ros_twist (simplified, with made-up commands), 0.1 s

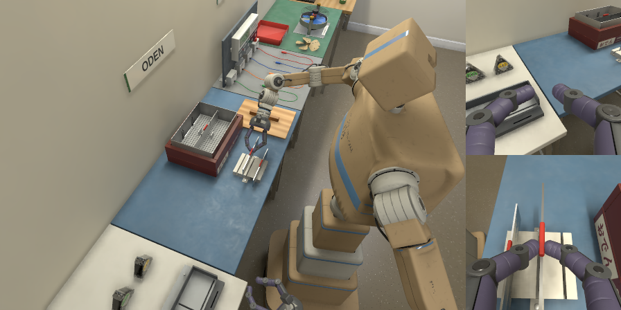R 406 -192 125, 20 74 -64, 97 -26 1, 1, tips 0 -11 145, 0 7 145. L 340 430 259, 72 -60 -34, -64 -77 0, 18, tips 0 18 146, 0 -17 146. Base. Camera 367 724 1150, 9 -64 -76, -99 -14 1

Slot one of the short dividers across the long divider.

right_twist: {linear: {x: 0.092, y: -0.018, z: 0.165}, angular: {x: 0.03, y: 0.00, z: -0.48}}
right_gripper: {position: 0.000}
right_thumb: {thumb_x: 0.000, thumb_y: 0.030, thumb_z: -0.020}
right_index: {index_x: 0.000, index_y: -0.035, index_z: -0.030}
left_twist: {linear: {x: 0.000, y: 0.000, z: 0.000}, angular: {x: 0.00, y: 0.00, z: 0.00}}
left_gripper: {position: 0.017}
left_thumb: {thumb_x: 0.000, thumb_y: 0.000, thumb_z: 0.000}
left_index: {index_x: 0.000, index_y: 0.000, index_z: 0.000}
cmd_vel: {linear: {x: 0.000, y: 0.000}, angular: {z: 0.00}}
